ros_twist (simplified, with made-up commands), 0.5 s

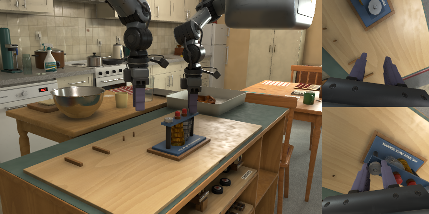R 283 -86 144, 0 -1 -100, -60 80 0, 29. L 341 168 198, 0 0 -100, -75 66 0, 40. Base. Camera -235 882 425, 55 -80 -25, -82 -57 1

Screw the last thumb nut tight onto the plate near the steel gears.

right_twist: {linear: {x: 0.001, y: 0.000, z: 0.000}, angular: {x: 0.01, y: -0.01, z: -0.27}}
right_gripper: {position: 0.044}
left_twist: {linear: {x: 0.000, y: 0.000, z: 0.000}, angular: {x: 0.00, y: 0.00, z: 0.00}}
left_gripper: {position: 0.040}
cmd_vel: {linear: {x: 0.000, y: 0.000}, angular: {z: 0.000}}
